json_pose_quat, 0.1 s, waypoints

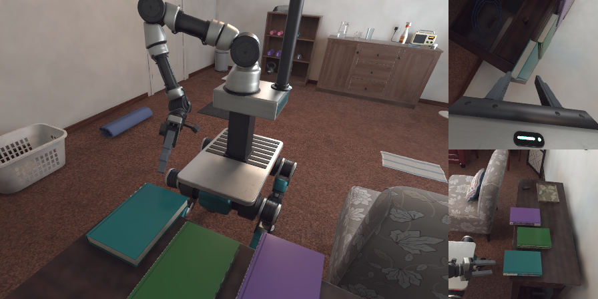R 433 -110 767, 88 30 -38, 26 37 89, 66. Camera 996 338 1267, -79 -32 -53, -41 91 6
{"arm": {"position": [0.433, -0.110, 0.767], "rotation": [0.384, 0.388, 0.734, 0.404], "gripper": 0.066}}

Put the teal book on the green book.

{"arm": {"position": [0.441, -0.092, 0.745], "rotation": [0.434, 0.436, 0.650, 0.446]}}
